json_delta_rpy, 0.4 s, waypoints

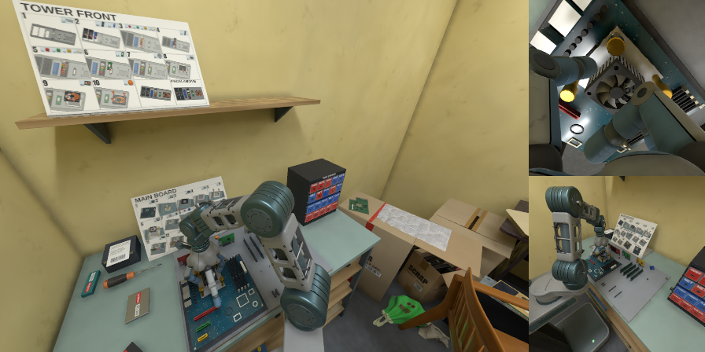R 482 100 82, 0 0 -100, 0 -100 0, 64, tips 0 -41 158, -24 0 98, 0 41 158, -126 0 136. Base. Camera 19 118 739, 76 -44 -48, -50 -87 0

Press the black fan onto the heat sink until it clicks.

{"arm": {"position": {"x": -0.4, "y": -0.8, "z": 26.1}, "grip": 0.39, "thumb": {"thumb_x": 0.0, "thumb_y": -0.5, "thumb_z": 0.2}, "index": {"index_x": 0.1, "index_y": 0.0, "index_z": 0.6}, "middle": {"middle_x": 0.0, "middle_y": 0.5, "middle_z": -0.2}, "ring": {"ring_x": 0.4, "ring_y": 0.0, "ring_z": 0.7}}}
